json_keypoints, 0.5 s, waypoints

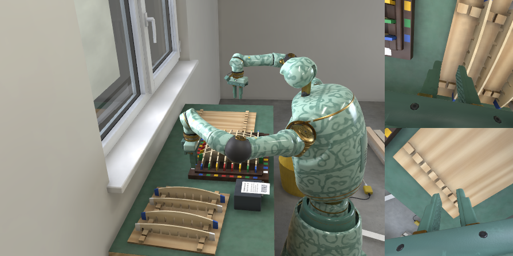R 589 -347 181, 0 0 -100, 98 -18 0, 25. L 529 365 156, -1 0 -100, -22 97 0, 25. Base. Camera -97 1543 1001, 42 -79 -45, -90 -44 -6
{"right": {"points": [589.4, -347.1, 301.2, 567.0, -342.5, 181.3, 611.1, -350.8, 181.1]}, "left": {"points": [530.2, 365.4, 276.5, 523.6, 387.2, 156.6, 533.6, 343.5, 156.4]}, "base": [0.0, 0.0, 0.000]}

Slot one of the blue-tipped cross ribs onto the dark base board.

{"right": {"points": [589.6, -347.2, 301.1, 567.0, -342.5, 181.3, 611.1, -350.8, 181.0]}, "left": {"points": [542.1, 409.4, 273.2, 536.1, 432.8, 153.5, 545.5, 389.0, 152.8]}, "base": [0.0, 0.1, 0.000]}
